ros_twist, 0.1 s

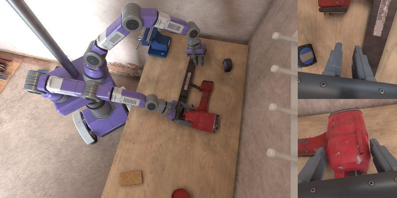R 576 445 69, 64 66 -39, 73 -68 5, 82. L 342 664 98, 37 12 -92, -70 -61 -37, 23. Camera 796 156 1084, -38 14 -91, 49 87 -8

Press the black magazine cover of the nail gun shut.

right_twist: {linear: {x: 0.000, y: -0.001, z: 0.000}, angular: {x: 0.00, y: 0.00, z: 0.00}}
right_gripper: {position: 0.072}
left_twist: {linear: {x: -0.195, y: 0.112, z: -0.019}, angular: {x: -0.04, y: -0.03, z: 0.02}}
left_gripper: {position: 0.000}
